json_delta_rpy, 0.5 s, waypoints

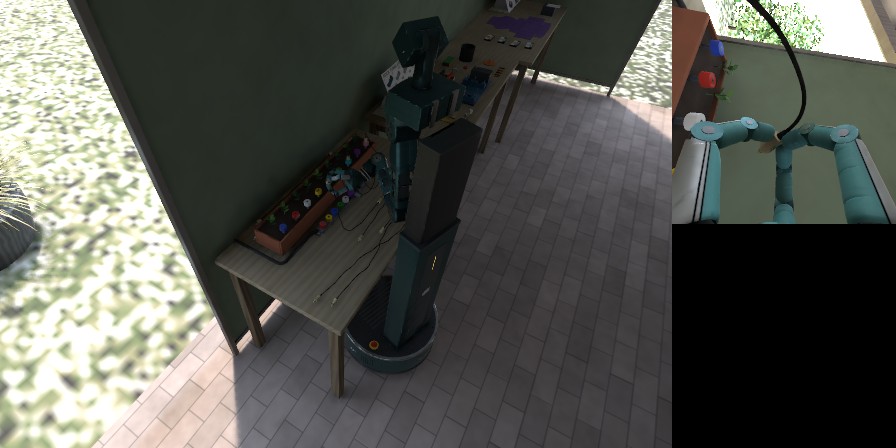R 330 151 1071, 44 89 12, 30 -27 92, 8, tips 0 -20 138, 6 3 134, -8 5 134. Base. Camera -680 911 2154, 53 -43 -73, -63 -77 -1

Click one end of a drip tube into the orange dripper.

{"arm": {"position": {"x": 63.3, "y": -64.8, "z": -30.0}, "rotation": {"roll": 12.5, "pitch": 23.0, "yaw": -17.8}, "grip": 0.00, "thumb": {"thumb_x": 0.0, "thumb_y": 21.2, "thumb_z": -14.1}, "index": {"index_x": -14.0, "index_y": -8.0, "index_z": -14.3}, "middle": {"middle_x": 15.0, "middle_y": -9.0, "middle_z": -15.3}}}
